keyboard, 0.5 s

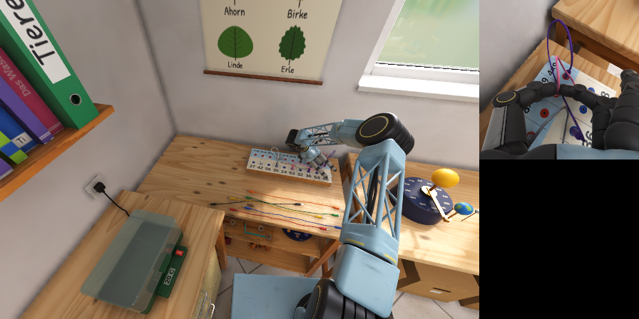R 485 854 824, 70 70 12, 25 -9 -97, 1, tips 0 -16 158, 30 114 165, 0 8 157, -30 114 166. Base. Camera 932, 0 72 70, 100 0 0

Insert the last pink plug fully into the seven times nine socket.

> d3 f11 x1 thumb 0 7 -4 index 0 -12 7 middle 0 -9 -6 ring 0 -8 4
